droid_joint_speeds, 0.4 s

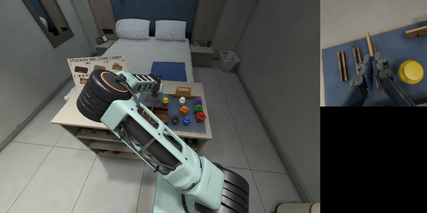R joints -69 59 -57 103 -95 -23 -35, 625 243 878, 58 1 -82, 1 -100 0, 4. Torso joints 348. Base. Camera -3 144 1480, 64 8 -76, 12 -99 0

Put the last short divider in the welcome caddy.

[-0.40, -0.41, -0.03, 0.74, 0.62, 0.24, -0.74, 1.00, -0.002, 0.000, 0.000, 0.000]
